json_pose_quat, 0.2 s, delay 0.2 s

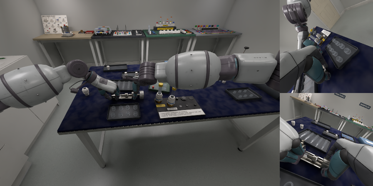R 790 20 39, 0 20 -98, 100 3 1, 24, tips 21 28 153, 22 88 155, 9 56 78. L 753 154 40, 26 -5 -97, 4 100 -4, 8, tips 21 -39 153, 23 -80 155, 8 -54 93. Base. Head -1 40. Camera 258 -2 495, 76 -2 -65, -2 -100 0
{"right": {"position": [0.790, 0.020, 0.039], "rotation": [0.071, -0.693, -0.713, -0.073], "gripper": 0.024, "thumb": [0.021, 0.028, 0.153], "index": [0.022, 0.088, 0.155], "middle": [0.009, 0.056, 0.078]}, "left": {"position": [0.753, 0.154, 0.040], "rotation": [0.130, 0.015, 0.991, -0.022], "gripper": 0.008, "thumb": [0.021, -0.039, 0.153], "index": [0.023, -0.080, 0.155], "middle": [0.008, -0.054, 0.093]}, "base": [0.000, 0.000, 0.000], "head": [-0.023, 0.703]}

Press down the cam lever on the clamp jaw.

{"right": {"position": [0.790, 0.021, 0.038], "rotation": [0.071, -0.693, -0.713, -0.072], "gripper": 0.009, "thumb": [0.025, 0.059, 0.144], "index": [0.028, 0.055, 0.144]}, "left": {"gripper": 0.000, "thumb": [0.022, -0.047, 0.152], "index": [0.024, -0.073, 0.153], "middle": [0.008, -0.054, 0.092]}, "head": [-0.026, 0.704]}
